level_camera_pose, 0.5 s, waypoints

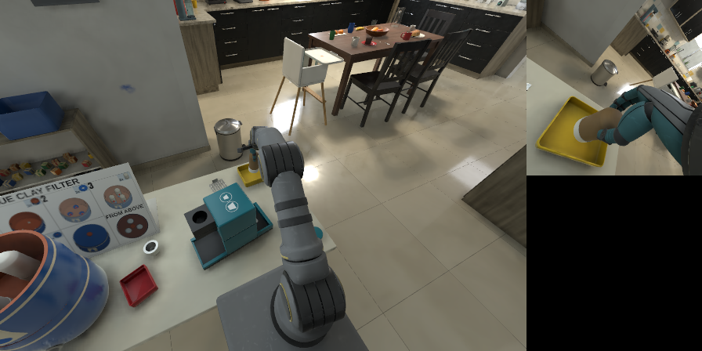R -45 635 692, 0 100 0, -20 0 98, 40, tips 13 13 104, 17 65 105, 4 66 106. Base. Head -25 48. Camera 779, 0 74 67, 100 0 0
R489659423500600500480500598040t500500500i500500500m500500500 B500500500 E500500

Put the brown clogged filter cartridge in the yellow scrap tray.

R488669423505600502480499598024t502530491i499482496m500487496
